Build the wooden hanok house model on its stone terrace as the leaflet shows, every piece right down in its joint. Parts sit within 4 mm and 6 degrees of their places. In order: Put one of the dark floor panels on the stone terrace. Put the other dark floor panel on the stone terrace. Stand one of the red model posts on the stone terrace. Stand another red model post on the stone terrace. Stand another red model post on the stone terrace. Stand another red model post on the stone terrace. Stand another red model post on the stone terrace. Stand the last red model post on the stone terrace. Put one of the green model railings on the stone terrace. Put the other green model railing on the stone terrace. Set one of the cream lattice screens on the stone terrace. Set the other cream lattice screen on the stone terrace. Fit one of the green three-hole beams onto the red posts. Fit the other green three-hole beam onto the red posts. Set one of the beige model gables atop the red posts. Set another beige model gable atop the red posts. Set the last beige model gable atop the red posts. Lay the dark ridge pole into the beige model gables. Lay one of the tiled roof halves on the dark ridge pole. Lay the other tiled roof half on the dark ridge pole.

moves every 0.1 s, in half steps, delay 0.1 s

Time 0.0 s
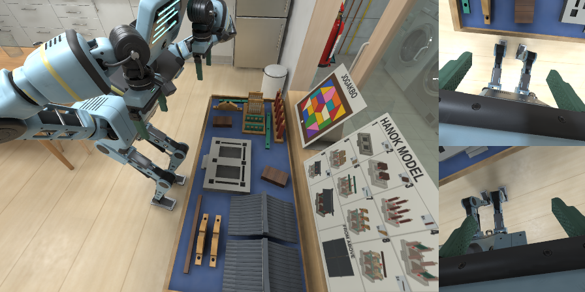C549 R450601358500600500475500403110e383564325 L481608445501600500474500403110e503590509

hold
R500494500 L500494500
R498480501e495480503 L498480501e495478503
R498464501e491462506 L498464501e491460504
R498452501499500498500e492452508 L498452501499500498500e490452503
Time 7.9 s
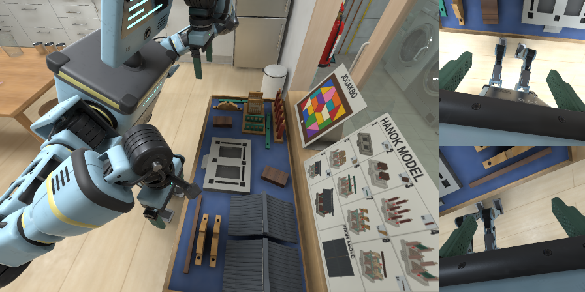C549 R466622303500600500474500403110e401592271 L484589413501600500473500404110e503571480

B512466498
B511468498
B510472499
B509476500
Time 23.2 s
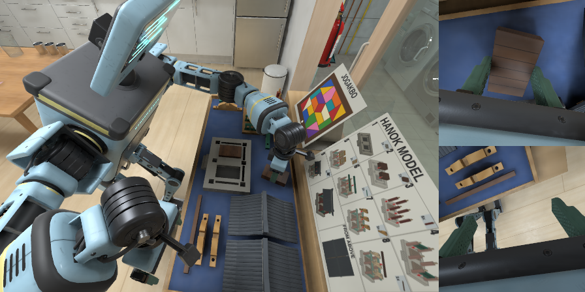C549 R467622279500600500473500404110e402592245 L551664355500600499454500411057e508609419

L440448505500486500500
L410474507500480502500
L396488508500476502500
L394488508500476502500e508494543
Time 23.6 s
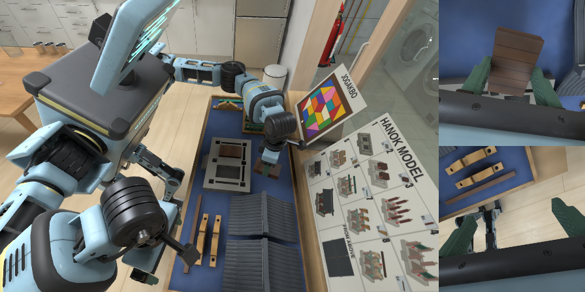C549 R467622279500600500473500404110e402592245 L539654355501600500462500408057e510604427

L394490508500476502500e506492529
L396494508500476502500e503496518
L406508508500478502500e502504510
L422522507500482502500
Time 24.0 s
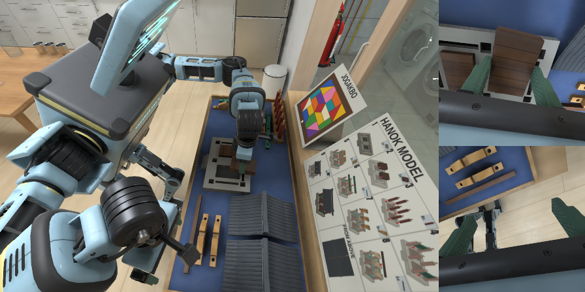C549 R467622279500600500473500404110e402592245 L516652357501600500479500402057e512603434

L452532503
L480534502500496500500
L496522499
hold
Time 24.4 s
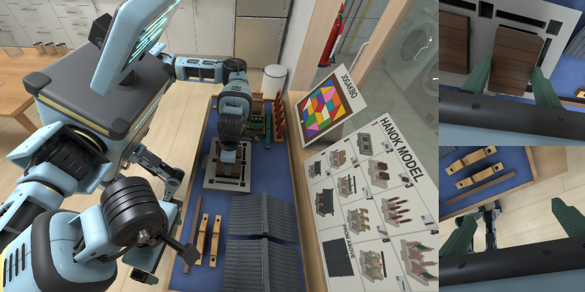C549 R467622279500600500473500404110e402592245 L505658358501600500487500401057e512606435

L500500500
hold
hold
L500504500
L500508500
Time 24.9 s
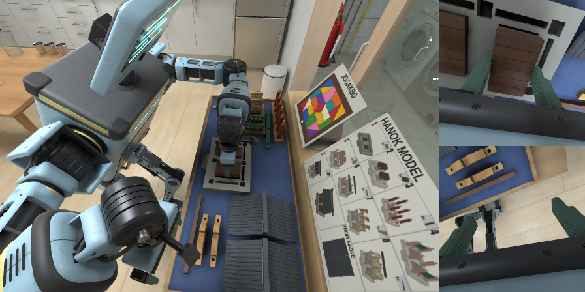C549 R467622279500600500473500404110e402592245 L505659358501600500488500401057e512607435

L500508500
L500506500
L500506500
L500506500
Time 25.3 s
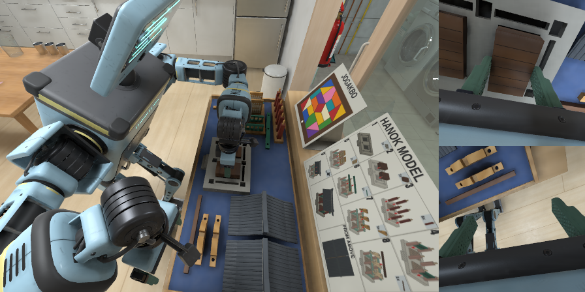C549 R467622279500600500473500404110e402592245 L505661358501600500488500401057e512608435

L500506500
L500506500
L500508500
L500508500
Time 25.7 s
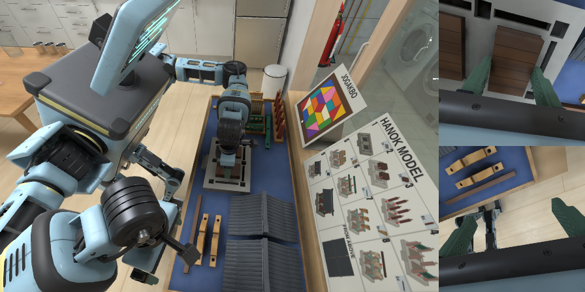C549 R467622279500600500473500404110e402592245 L505662358501600500488500401057e512608435

L500508500
L500508500
L500510500
L500508500
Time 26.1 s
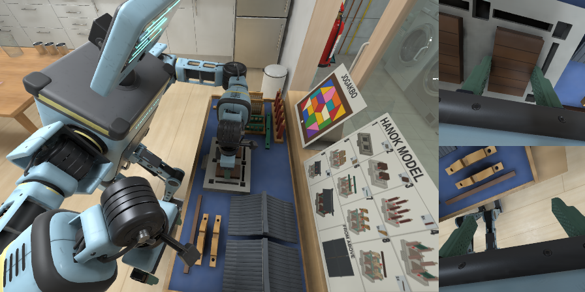C549 R467622279500600500473500404110e402592245 L505664358501600500488500401057e512610435

L500504500
L500502500
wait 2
L500502500500500500512
hold
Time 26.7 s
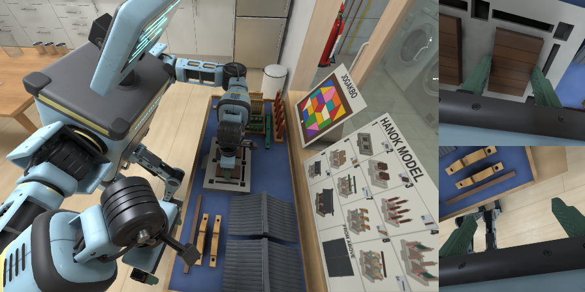C549 R467622279500600500473500404110e402592245 L505665358501600500488500401057e512610435

L500500500
hold
L500488500
L500470502
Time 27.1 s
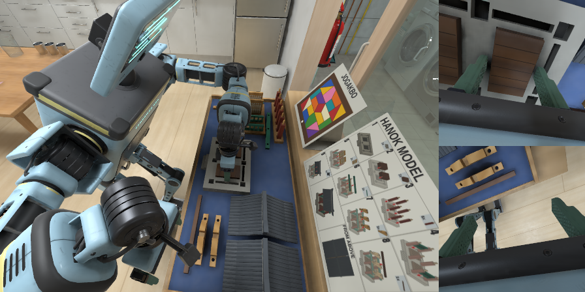C549 R467622279500600500473500404110e402592245 L505665358501600500488500401069e512610435

L512450508500500500497
L528438521e504462520
L548442538500500500494e504464540
L563454551e504474550
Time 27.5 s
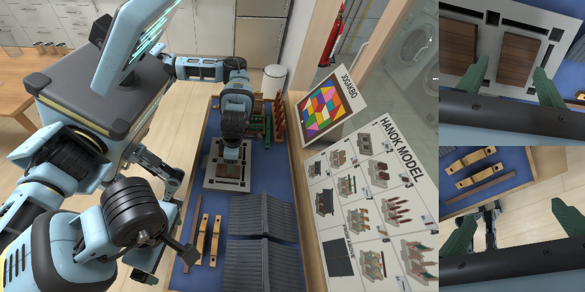C549 R467622278500600500473500404110e402592245 L509654361501600500487500401061e512605437

L572466557500500500495
L575474561
L575468561500500500496
L575468561
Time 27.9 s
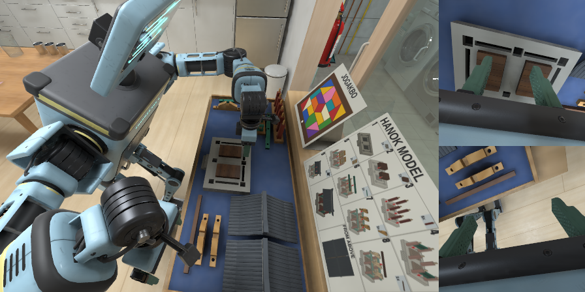C549 R467622279500600500473500404110e402592245 L525647374501600500487500401052e513601448

L573470559502500500495
L573470559
L575468559500500500495e495478527
L575468559
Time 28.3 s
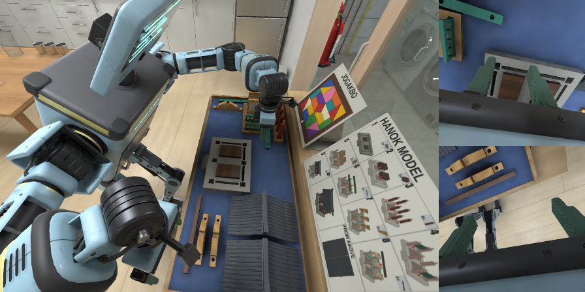C549 R467622279500600500473500404110e402592245 L540640387500600500487500401042e512599457

L575468559500500500496
L575470561
L570478558502500500496
L563494551
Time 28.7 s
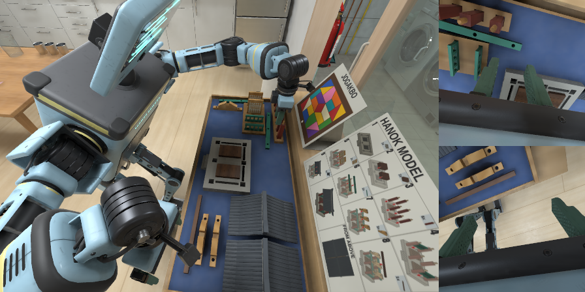C549 R467622279500600500473500404110e402592245 L556633400500600500487499401034e511595460

L546512536
L524528518500500498500
L507526507
L502514502
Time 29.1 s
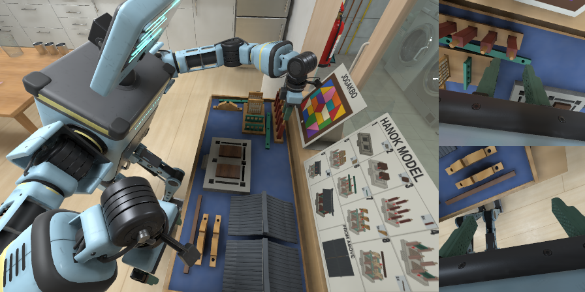C549 R467622279500600500473500404110e402592245 L564636406500600500487500401034e512596460

hold
hold
hold
L500514500
L500528500
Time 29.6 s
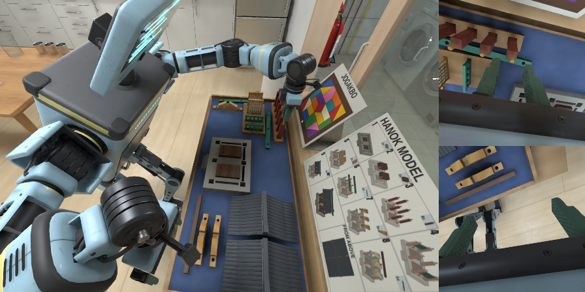C549 R467622279500600500473500404110e402592245 L565637406500600500487500401034e512597461

L500540500
L500544500e501516506
L500546500e499516506
L500544500e501518504
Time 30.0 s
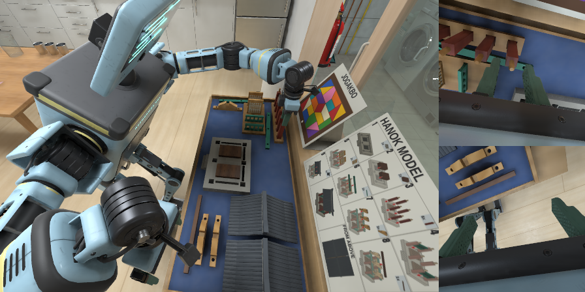C549 R467622279500600500473500404110e402592245 L565645406500600500487500401034e512600461

L500538500e500516502
L498536500
L500516498
L500508500
